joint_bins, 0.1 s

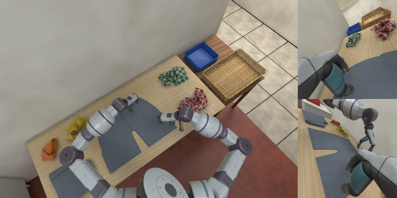R joints 88 48 -50 122 79 -76 -3, 620 -76 152, 1 0 -100, 39 92 0, 50, tips 21 23 153, 30 93 155, 6 93 154. L joints 104 50 -69 104 67 -65 23, 794 162 140, 0 0 -100, -86 51 0, 50, tips 21 -23 153, 30 -93 155, 6 -93 154. Torso joints 378. Base. Camera 183 36 1500, 43 0 -90, -8 -100 -4

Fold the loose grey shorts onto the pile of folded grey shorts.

130 120 125 127 127 126 126 107 128 128 128 128 128 128 128 128 128 127 131 129 126 132 130 120 107 128 128 128 128 128 128 128 128 128 128 128 128 128
